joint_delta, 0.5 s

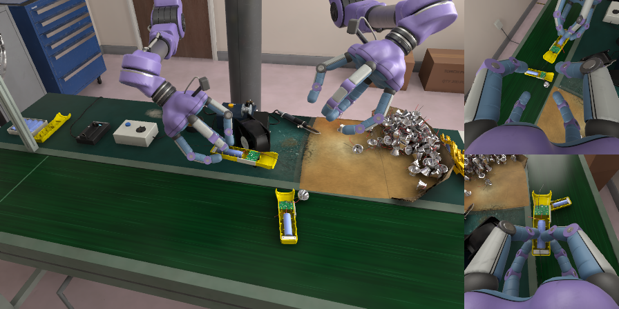R joints 43 -2 54 73 -98 95, 775 -47 148, 21 70 -68, 49 -68 -55, 28, tips 0 -19 173, 11 0 169, 8 29 175, -31 -8 175. L joints 48 12 60 89 -111 94, 794 199 259, 29 -68 -67, -62 -66 41, 83, tips 0 51 179, 51 0 179, 0 -52 179, -51 0 179. Camera 1428 19 661, -77 -6 -63, -3 100 -5

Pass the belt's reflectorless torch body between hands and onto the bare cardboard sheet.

R561443448550377487486t500501499m492487494r513508494 L529432503546222648501t500500500i500500500m500500500r500500500
